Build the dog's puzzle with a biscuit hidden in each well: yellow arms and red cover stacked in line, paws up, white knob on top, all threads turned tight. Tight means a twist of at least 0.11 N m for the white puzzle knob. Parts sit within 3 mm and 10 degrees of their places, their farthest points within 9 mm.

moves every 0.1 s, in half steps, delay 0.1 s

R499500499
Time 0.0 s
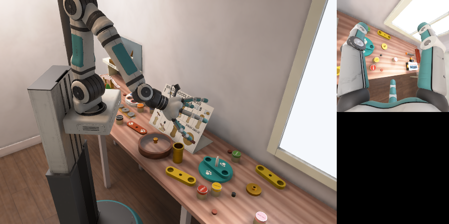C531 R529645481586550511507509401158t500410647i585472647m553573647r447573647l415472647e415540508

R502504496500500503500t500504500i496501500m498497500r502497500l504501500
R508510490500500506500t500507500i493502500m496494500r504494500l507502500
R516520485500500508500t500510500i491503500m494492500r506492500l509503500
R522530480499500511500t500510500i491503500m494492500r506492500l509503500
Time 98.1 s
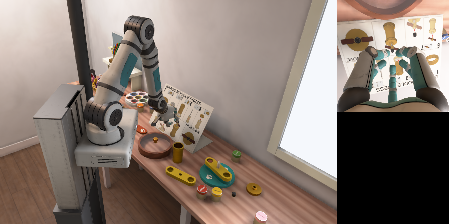C531 R506706574534576555509439579032t500476647i523492647m515520647r486520647l476493646e467561512

B483523500
B480526500
B478529500
B476532500
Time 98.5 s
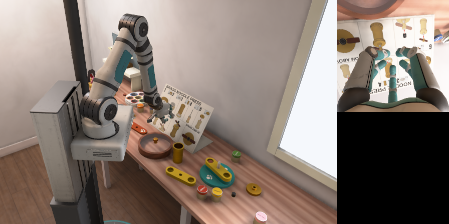C531 R500706582534576555509439579032t500476647i523492647m515520647r486520647l476493646e461561519

B474535500
B473537499
B472538499
B470539500
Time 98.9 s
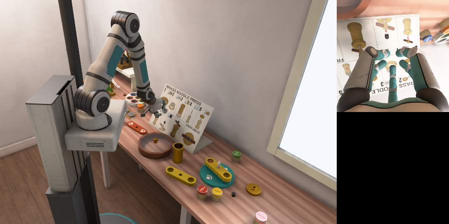C531 R489706597534576555509439579032t500476647i523492647m515520647r486520647l476493646e450561534

B469541500
B469542500
R499498499 B468542500
B468542500
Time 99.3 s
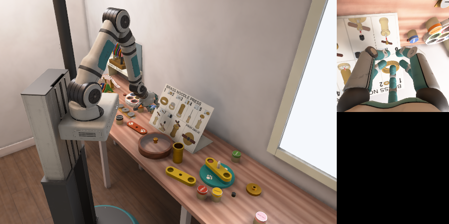C531 R476706614534576555509439579032t500476647i523492647m515520647r486520647l476493646e438561551

B469542500
B469541500
B470540500
B471539500
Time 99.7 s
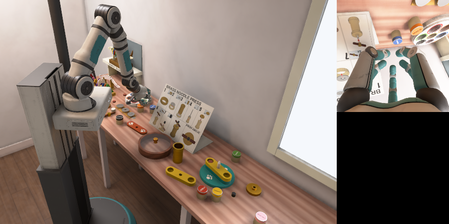C531 R463706632534576555509439579032t500476647i523492647m515520647r486520647l476493646e424561569

B472538500
B473536500
B474534500
B476531500
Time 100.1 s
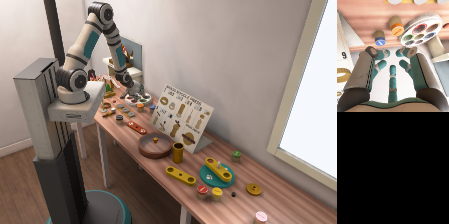C531 R450706650534576555509439579032t500476647i523492647m515520647r486520647l476493646e410561589

B479528500
B482525500
B484522500
B486518500
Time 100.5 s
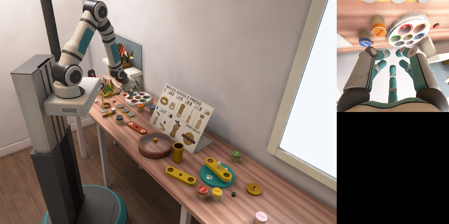C531 R441705662534576555509439579032t500476647i523492647m515520647r486520647l476493646e402561600

B488515500
B491512500
B494508500
hold
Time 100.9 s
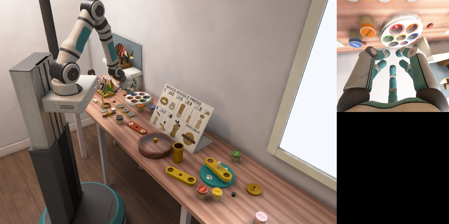C531 R436705668534576555509439579032t500476647i523492647m515520647r486520647l476493646e398561605

hold
hold
hold
hold
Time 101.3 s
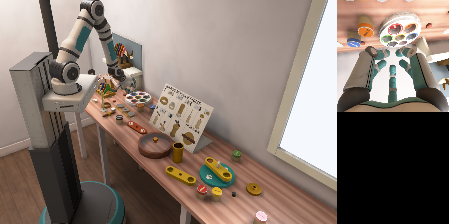C531 R436705668534576555509439579032t500476647i523492647m515520647r486520647l476493646e398561605

hold
hold
hold
R494502508495500507500
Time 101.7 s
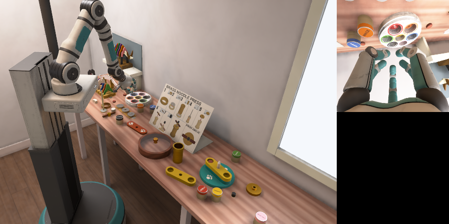C531 R436706668534576555509439579032t500476647i523492647m515520647r486520647l476493646e398561605

R489508523489502512500
R479514543484504518500
R472520555479504522500
R465524569478502523500
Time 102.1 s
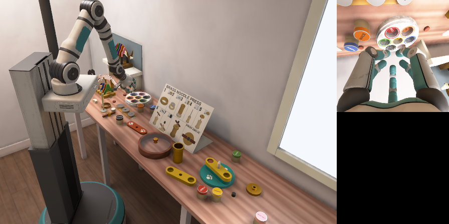C531 R434708673529582549515446583032t500476647i523492647m515520647r486520647l476493646e396562607

R461528579480502523500
R457532584479504522500
R456532586475506520500
R456532588474506516500
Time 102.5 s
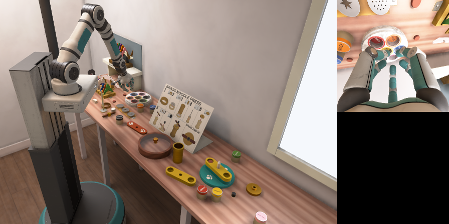C531 R426714689515593534525463590032t500476647i523492647m515520647r486520647l476493646e394570617

R456532586474506516500
R461530579474506516500
R465524569474506513500
R473518551478506509500
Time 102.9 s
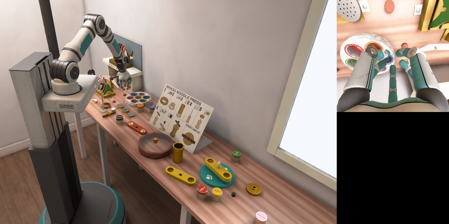C531 R416723709504599511533488594032t500476647i523492647m515520647r486520647l476493646e391591633

R481512536481504506500
R491506519490502504500
hold
R500498497
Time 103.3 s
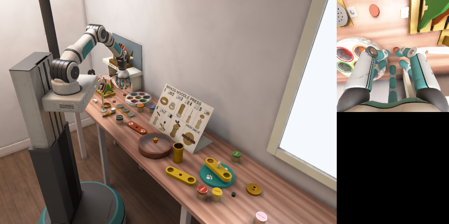C531 R412725716500600500535500594032t500476647i523492647m515520647r486520647l476493646e390600637

hold
hold
hold
R499508501502494496500
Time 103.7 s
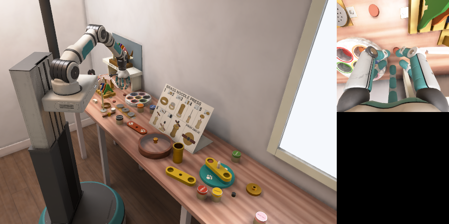C531 R412725715500600500536500593032t500476647i523492647m515520647r486520647l476493646e390600637

R498518504502486493500
R497526506500482492500
R498526507502482493500
R500528508502482493500
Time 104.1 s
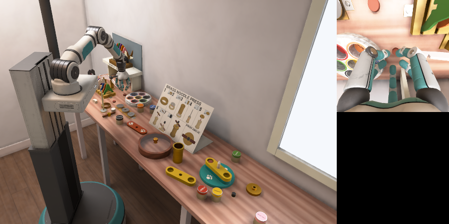C531 R412731717505600501525498597032t500476647i523492647m515520647r486520647l476493646e389604638

R501530507500480494500
R501530504499480496500
R501528504497480497500
R501524504496482498500
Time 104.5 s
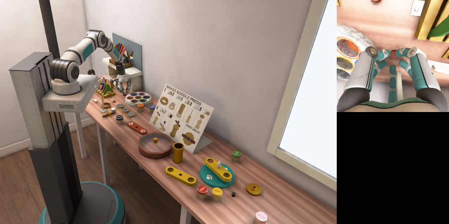C531 R413736719508600501512498599032t500476647i523492647m515520647r486520647l476493646e389609640

R500522503496484501500
R501518501496486504500
R501516501497488503500
R500514500497490503500
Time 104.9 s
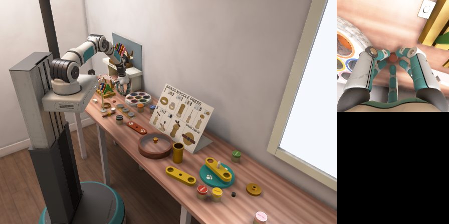C531 R413742720506600499499502600032t500476647i523492647m515520647r486520647l476493646e389618641

R499512499497492503500
R500506497
R499502496499498501500
hold
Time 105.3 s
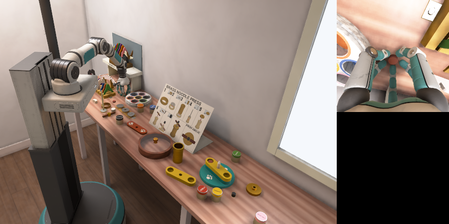C531 R413744720505600497496503600032t500476647i523492647m515520647r486520647l476493646e389621641

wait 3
R500498497
hold
hold
R500496497m499500500
Rt500502500i498501500m499499500r501498500l501500500
R500496497t500505500i495502500m497496500r503496500l504501500
Rt500505500r503495500
Rt500505500i495502500m497496500r504495500l504501500
